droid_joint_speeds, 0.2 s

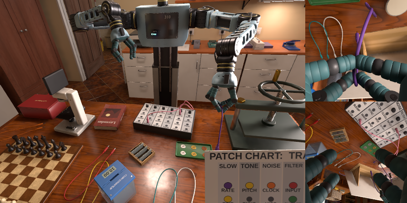R joints 92 61 -75 128 90 -79 -65, 435 -134 1146, 32 30 -90, -68 73 0, 47, tips 19 -32 131, 19 32 131, -19 32 131, -19 -32 131. L joints 88 49 -93 80 -105 60 121, 651 284 1030, 47 -4 -88, 8 100 0, 0, tips 19 4 110, 19 -6 110, -19 -7 129, -19 6 129. Torso joints 773. Base. Camera 1176 135 1402, -81 -17 -56, -17 98 -5

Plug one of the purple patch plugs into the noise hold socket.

[0.00, 0.00, 0.00, 0.00, 0.00, 0.00, 0.00, 0.57, 0.000, 0.000, 0.000, 0.000, 0.000, 0.000, 0.000, 0.000, 0.000, 0.000, 0.000, 0.000, 0.17, 0.41, 0.17, 0.66, -0.42, -0.19, 0.34, 1.00, 0.000, 0.000, 0.000, 0.000, 0.000, 0.000, 0.000, 0.000, 0.000, 0.000, 0.000, 0.000, 0.000, 0.000, 0.000, 0.00]
